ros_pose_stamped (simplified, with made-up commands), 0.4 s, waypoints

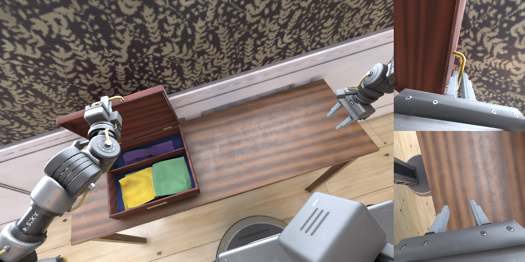R 435 -368 136, 0 31 -95, 100 -1 0, 49. L 606 381 403, 98 1 -21, 21 -1 98, 9. Base. Camera 128 145 883, 51 -1 -86, -26 -95 -15
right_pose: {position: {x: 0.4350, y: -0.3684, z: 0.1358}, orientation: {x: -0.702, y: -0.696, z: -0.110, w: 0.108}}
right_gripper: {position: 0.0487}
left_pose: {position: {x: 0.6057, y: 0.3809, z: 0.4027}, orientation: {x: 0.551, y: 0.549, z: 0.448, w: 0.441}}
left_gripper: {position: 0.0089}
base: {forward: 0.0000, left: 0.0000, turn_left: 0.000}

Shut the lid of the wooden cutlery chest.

right_pose: {position: {x: 0.4351, y: -0.3681, z: 0.1360}, orientation: {x: -0.702, y: -0.696, z: -0.110, w: 0.108}}
left_pose: {position: {x: 0.5700, y: 0.3812, z: 0.3942}, orientation: {x: 0.591, y: 0.591, z: 0.390, w: 0.386}}
left_gripper: {position: 0.0041}
